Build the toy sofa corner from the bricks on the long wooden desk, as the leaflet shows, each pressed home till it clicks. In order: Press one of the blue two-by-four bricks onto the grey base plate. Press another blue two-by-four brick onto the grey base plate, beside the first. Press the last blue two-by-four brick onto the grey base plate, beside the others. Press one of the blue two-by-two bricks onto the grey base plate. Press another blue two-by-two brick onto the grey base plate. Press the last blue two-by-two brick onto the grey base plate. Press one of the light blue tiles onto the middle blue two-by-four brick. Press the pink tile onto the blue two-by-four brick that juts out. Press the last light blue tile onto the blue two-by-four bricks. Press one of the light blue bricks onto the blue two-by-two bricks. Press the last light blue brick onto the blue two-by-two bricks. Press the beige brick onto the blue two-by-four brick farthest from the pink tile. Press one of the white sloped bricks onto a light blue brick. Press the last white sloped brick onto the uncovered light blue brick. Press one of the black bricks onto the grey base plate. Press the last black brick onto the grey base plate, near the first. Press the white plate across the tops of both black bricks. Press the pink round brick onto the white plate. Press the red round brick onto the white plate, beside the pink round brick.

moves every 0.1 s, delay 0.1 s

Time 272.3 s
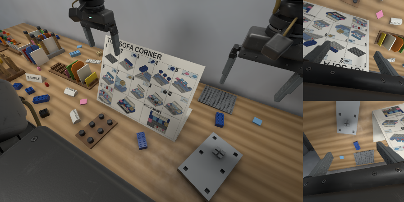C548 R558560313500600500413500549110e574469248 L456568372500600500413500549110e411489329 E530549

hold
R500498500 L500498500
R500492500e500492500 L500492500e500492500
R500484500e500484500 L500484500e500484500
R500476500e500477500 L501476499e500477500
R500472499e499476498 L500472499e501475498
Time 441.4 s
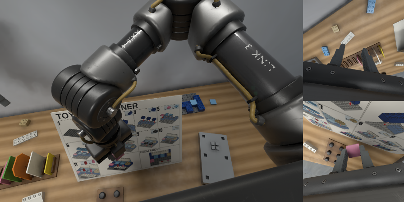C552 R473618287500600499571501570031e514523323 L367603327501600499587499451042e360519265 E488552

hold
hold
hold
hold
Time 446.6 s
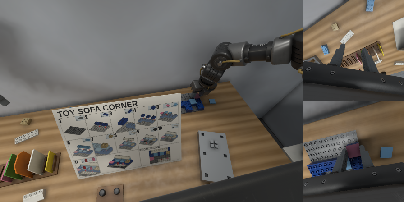C552 R561651379496597522598500519031e606550334 L367601328500600500587500451042e360519269 E488552

hold
R500503500
R500501500500500500511
R500500500
hold
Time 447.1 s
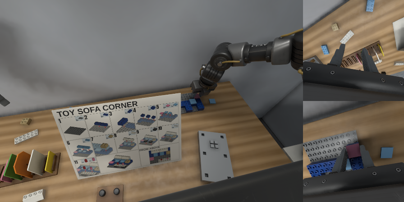C552 R561652378496597522598500519040e606550334 L367601328500600500587500451042e360519268 E488552

hold
R500498499
R500491500
R503484500
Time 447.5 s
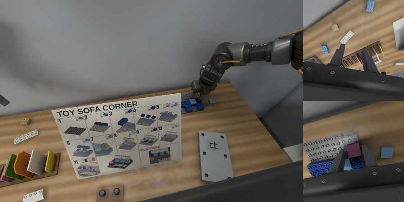C552 R561651378496597522598500519042e606550334 L367601328500600500587500451042e360519269 E488552

R513478497496503500500
R527479493492506499500
R539486491489509499500
R544497490488510499506
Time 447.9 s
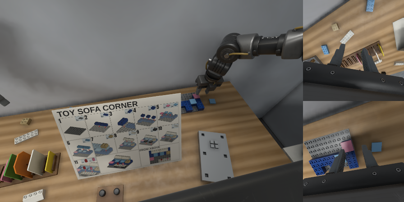C552 R568643377497599516599500514042e610545332 L367601328500600500587500451042e360519269 E488552

R541507491488510499500e509501495
R533513492490508499500e504504498
R519516495494505499500e500508501
R509515498e499508502
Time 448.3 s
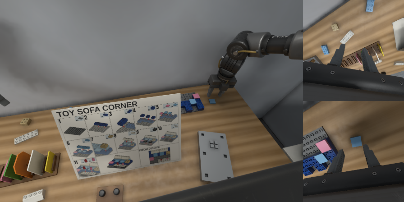C552 R582646373499600501600501502048e614545329 L367601328500600500587500451042e359519268 E488552

R502510500
hold
hold
hold
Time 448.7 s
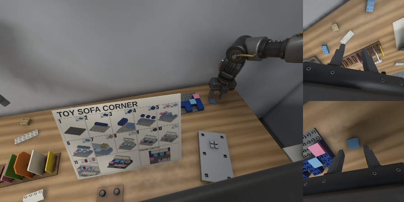C552 R584650373500600500600500501048e613548330 L367601328500600500587500451042e360519268 E488552

R500512498
R500523497
R500524497
R500514499
R500506500
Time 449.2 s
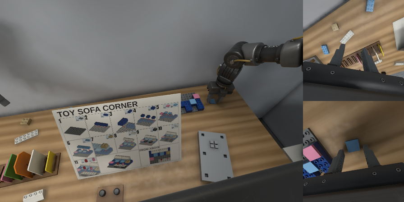C552 R584657372500600500600500501048e612552330 L367601328500600500587500451042e360519268 E488552

R500503499500500500460
R500502499500500500460
R500501500500500500460
R500500500500500500460
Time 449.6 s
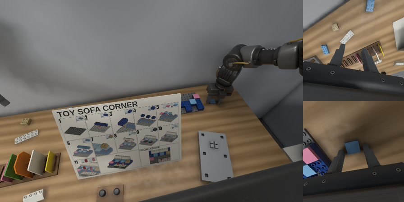C552 R584659372500600500600500500044e612553331 L367601328500600500587500451042e360519269 E488552

R500499500500500500469
hold
R500498500
R500489500
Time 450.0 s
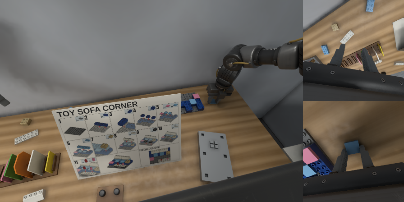C552 R584659372500600500600500500031e612553331 L367601328500600500587500451042e360519268 E488552

R498477500500502500500
R487467498500512500500
R475465496500523500500
R463472494500533500500
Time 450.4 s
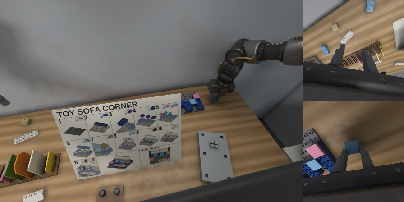C552 R582651372500600501600500494031e613549330 L367601328500600500587500451042e359519268 E488552

R457483494499539500500e481495511
R454492493499541500500e477500514
R454496494499542500500e474504514 Le500499500
R455500493500542500500e474508514
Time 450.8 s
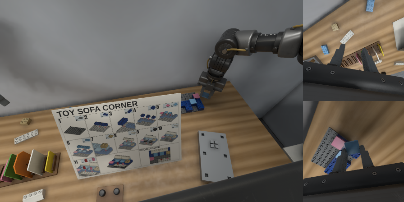C552 R566642370500600500585500447031e607547333 L367601328500600500587500451042e360519268 E488552

R455503493500543500500e471511513
R457504494500540501500e473511511
R462508494500535501500e473512511
R474513496500524500500
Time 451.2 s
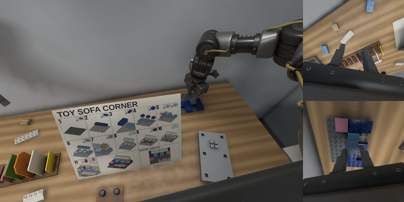C552 R548643367500600500542500409031e596551338 L367602328500600500587500451042e360519269 E488552

R486515498500513500500
R496511500500506500500
R500505499
hold
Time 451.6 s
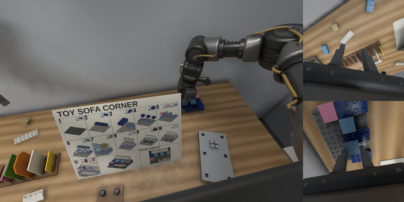C552 R541648366500600500520500402031e590555340 L367601328500600500587500451042e360519268 E488552

hold
hold
R499503501
R499506501500499500500
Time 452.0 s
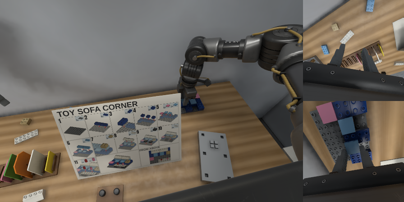C552 R541648366500600500519500402031e590555340 L367601328500600500587500451042e360519269 E488552

R499507501
R500505500
R500504500
R500504500
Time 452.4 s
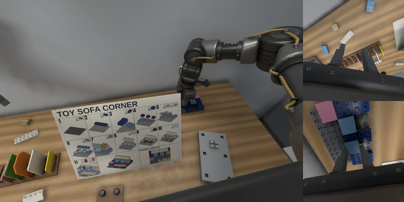C552 R541650366500600500520500402031e589556340 L367601328500600500587500451042e360519268 E488552

R500505500
R500506500
R500508500
R500509500
